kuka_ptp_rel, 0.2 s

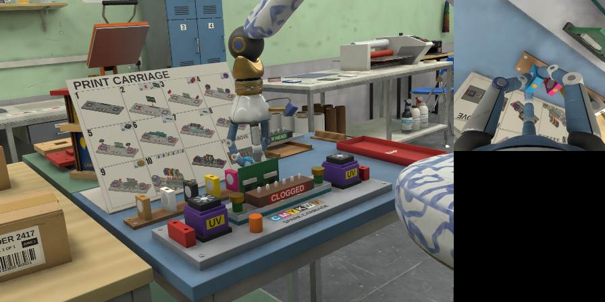R joints -2 42 18 93 -16 47 -64, 552 125 42, 0 0 -100, 0 100 0, 20, tips 0 -3 145, 23 11 146, -23 12 146. Torso joints 517. Base. Camera -181 703 304, 80 -55 -24, -59 -81 -8

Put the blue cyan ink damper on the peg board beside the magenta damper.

PTP_REL {A1 0.60, A2 0.37, A3 0.42, A4 -0.27, A5 0.47, A6 0.12, A7 -0.67}
GRIP(5.5)
